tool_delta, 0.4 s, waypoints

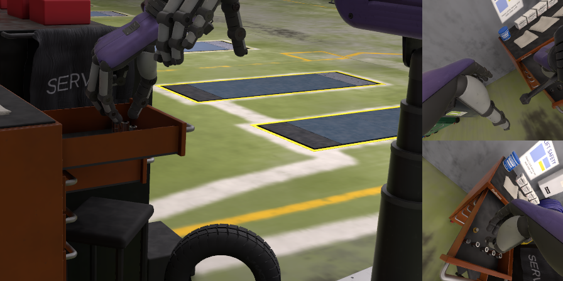R -189 424 1648, -3 97 24, -90 8 -42, 18, tips 27 58 216, 41 103 218, 10 103 218, -17 71 114, -38 69 103. L -3 230 1440, 0 100 0, 78 0 63, 168, tips 26 18 216, 37 -182 218, 7 -183 219, -22 -184 213, -49 -181 180. Camera 693, 2 28 96, 100 -5 0

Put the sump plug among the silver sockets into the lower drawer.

R522505509499501500496t500507499i500499500m500498499r500500498l500500498 L500500500
